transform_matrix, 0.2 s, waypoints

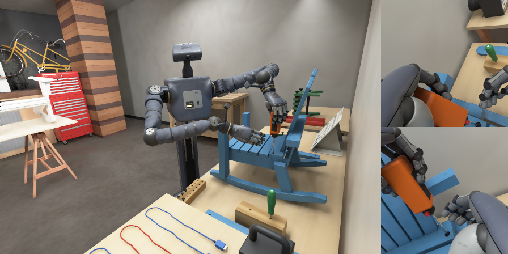R 509 185 326, -18 88 -43, 98 20 -1, 64, tips 15 7 124, 21 86 125, 4 87 125, -12 87 121, -28 89 109. L 552 241 398, 2 0 -100, -99 12 -2, 30, tips -12 -24 119, 22 -63 124, 9 -75 125, -13 -74 122, -27 -69 109. Base. Camera 1236 -391 664, -91 29 -30, 33 94 -7
right matrix: -0.079 0.981 -0.179 0.509 0.425 0.195 0.884 0.185 0.902 -0.006 -0.432 0.326; gripper: 0.064; thumb: 0.015 0.007 0.124; index: 0.021 0.086 0.125; middle: 0.004 0.087 0.125; ring: -0.012 0.087 0.121; little: -0.028 0.089 0.109
left matrix: -0.117 -0.993 0.020 0.552 -0.993 0.117 0.004 0.241 -0.006 -0.020 -1.000 0.398; gripper: 0.030; thumb: -0.012 -0.024 0.119; index: 0.022 -0.063 0.124; middle: 0.009 -0.075 0.125; ring: -0.013 -0.074 0.122; little: -0.027 -0.069 0.109
base: 0.000 0.000 0.000

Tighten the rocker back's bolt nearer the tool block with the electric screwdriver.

right matrix: -0.080 0.981 -0.178 0.509 0.425 0.195 0.884 0.186 0.902 -0.005 -0.433 0.326; gripper: 0.065; little: -0.028 0.090 0.109
left matrix: -0.073 -0.997 0.004 0.551 -0.997 0.073 0.016 0.243 -0.016 -0.002 -1.000 0.400; gripper: 0.016; thumb: 0.022 -0.045 0.118; index: 0.021 -0.061 0.123; middle: 0.005 -0.064 0.123; ring: -0.012 -0.069 0.121
